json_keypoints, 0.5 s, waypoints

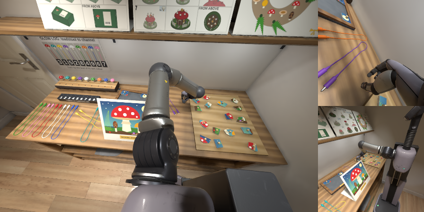R -83 -618 70, 0 0 -100, 39 -92 0, 9, tips 13 23 105, 13 55 106, 5 36 62, -8 34 55. Base. Head -85 52. Camera 56 -78 681, 5 -61 -79, -100 -9 0
{"arm": {"points": [-83.1, -617.9, 190.1, -88.6, -604.3, 70.1, -77.1, -631.3, 70.1], "thumb": [13.0, 23.4, 104.8], "index": [12.8, 54.6, 105.6], "middle": [5.4, 36.4, 62.2], "ring": [-8.5, 33.7, 55.3]}, "base": [0.0, 0.0, 0.000], "head": [-1.484, 0.909]}

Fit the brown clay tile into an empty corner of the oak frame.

{"arm": {"points": [-198.0, -590.0, 172.4, -204.3, -577.1, 52.3, -192.0, -603.7, 52.4], "thumb": [13.4, 23.1, 104.9], "index": [12.1, 53.6, 105.6], "middle": [5.4, 36.3, 62.2], "ring": [-8.5, 33.7, 55.0]}, "base": [0.0, 0.1, 0.000]}
